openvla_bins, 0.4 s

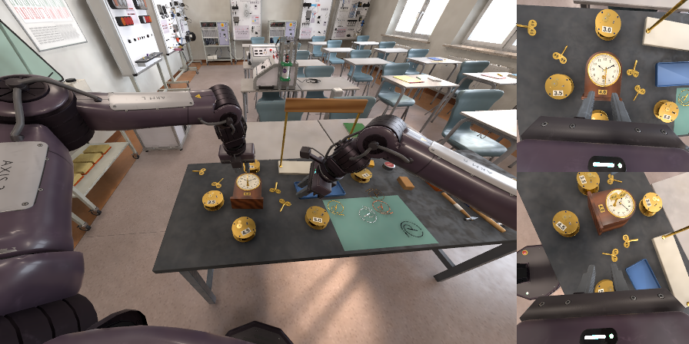R 143 59 576, -38 47 80, 28 -77 58, 28. L -60 -10 640, 8 52 85, 100 -4 -7, 30. Base. Camera 629, 0 -73 -68

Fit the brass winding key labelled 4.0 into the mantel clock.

128 128 128 128 128 128 66 125 129 116 136 129 126 70 128 128 128
